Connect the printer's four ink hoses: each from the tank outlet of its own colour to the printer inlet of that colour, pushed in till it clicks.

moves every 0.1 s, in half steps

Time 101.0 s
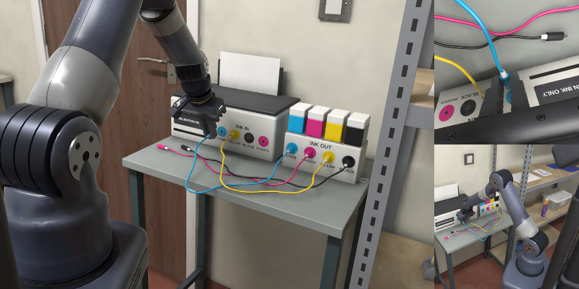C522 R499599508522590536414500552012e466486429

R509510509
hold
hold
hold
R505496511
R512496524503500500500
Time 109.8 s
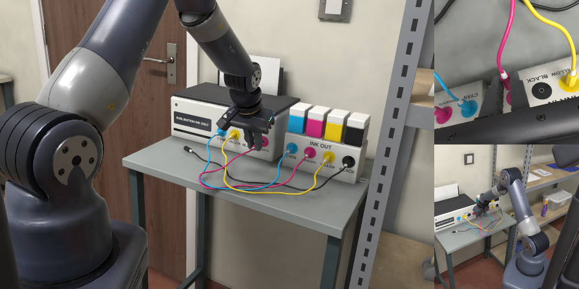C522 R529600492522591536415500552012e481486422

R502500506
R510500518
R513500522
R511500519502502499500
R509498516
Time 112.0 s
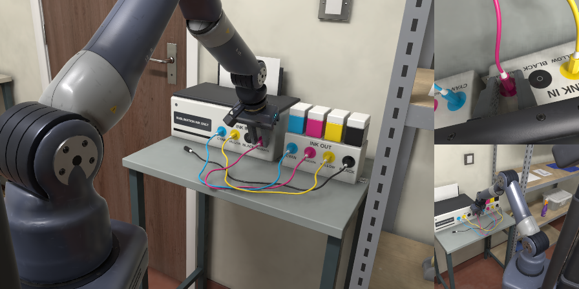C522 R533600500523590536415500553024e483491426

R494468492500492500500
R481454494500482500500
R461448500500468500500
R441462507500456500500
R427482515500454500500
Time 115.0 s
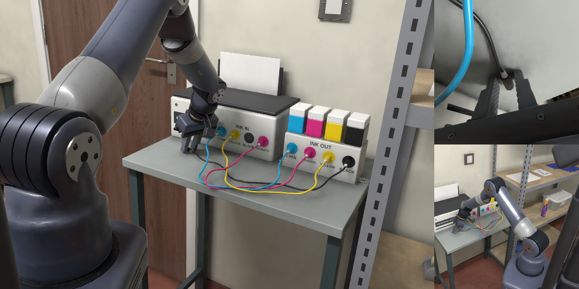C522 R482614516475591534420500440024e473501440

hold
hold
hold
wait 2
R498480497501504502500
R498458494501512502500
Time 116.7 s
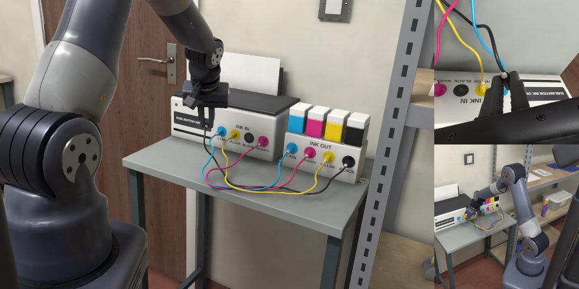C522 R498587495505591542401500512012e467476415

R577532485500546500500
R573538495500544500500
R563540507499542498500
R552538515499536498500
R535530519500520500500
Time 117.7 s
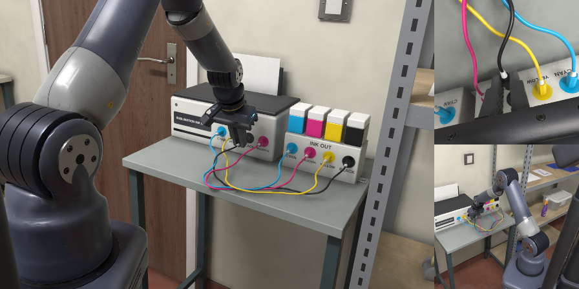C522 R519600497522591535415500553012e476486425

R505498511500498500500
R513496522
R513498522
R511498519
R509498516
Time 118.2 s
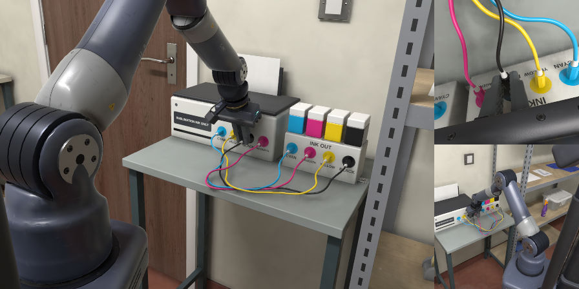C522 R522600503522591535415500552012e478489427

R509498513
R509498513
R509496516
R511496519
R511498519
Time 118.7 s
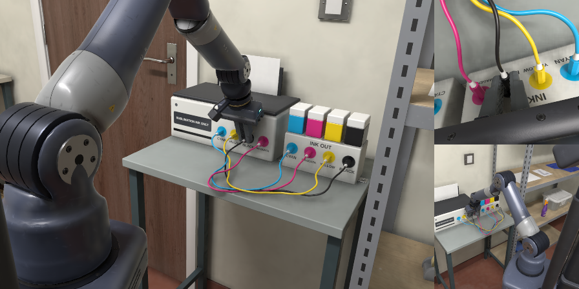C522 R524600505521592534415500552012e479491429

R505498511
R498496497
R497496495
hold
hold
R499498498
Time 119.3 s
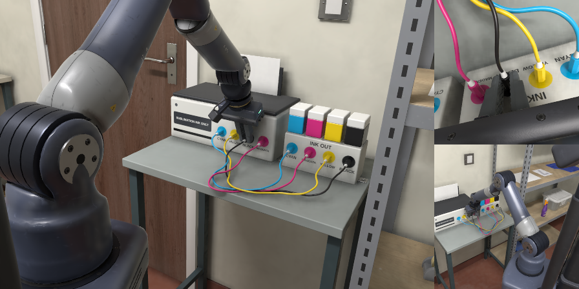C522 R524600506522591535415500552012e479491429

hold
hold
hold
R499498498500500500512
hold
hold
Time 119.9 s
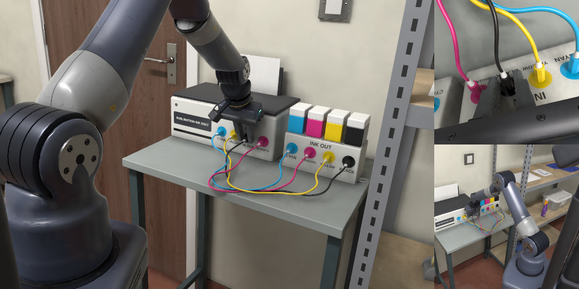C522 R524600506522591535415500552024e479491429

hold
R499490496
R496470491
R491450477498500501500
R488430459495500503500
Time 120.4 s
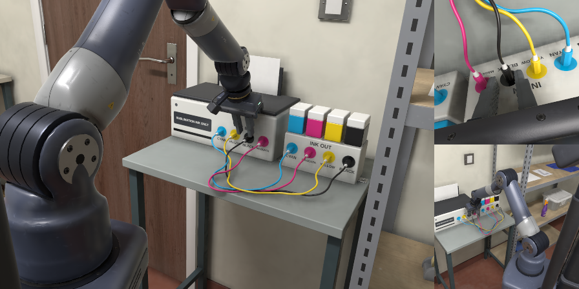C522 R522593502521591534415500552024e477487426

R488422438493500505515
R486430417492498506500
R485438405492498506525
R486442404491500504500
R489448412491500504523
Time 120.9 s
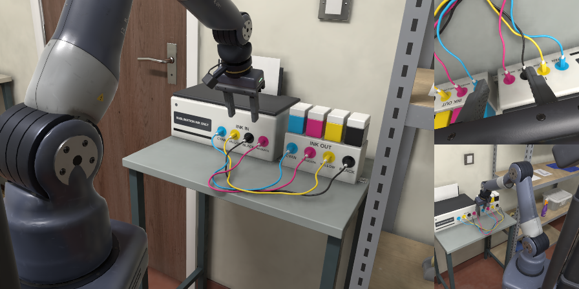C522 R519574480517594528414500552059e470472407

R492462433493500505500
R494476457495500503500
R498488480
hold
hold
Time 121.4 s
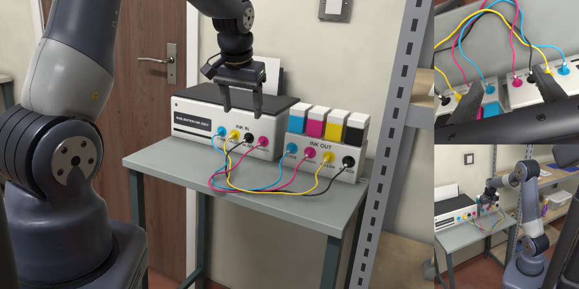C522 R518570472515596525414500551071e466468399

hold
hold
hold
hold
hold
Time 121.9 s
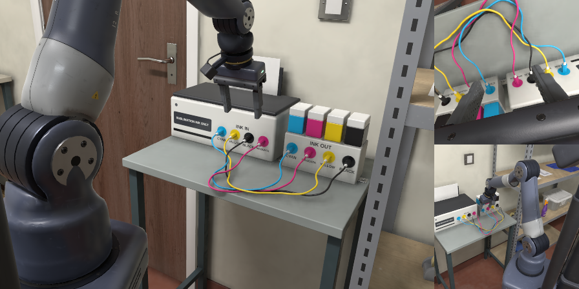C522 R518570472515596525414500551071e466468400

hold
hold
hold
hold
hold
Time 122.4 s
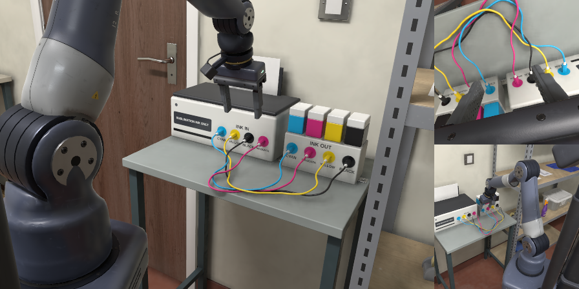C522 R518570472515596525414500552071e466468400

done
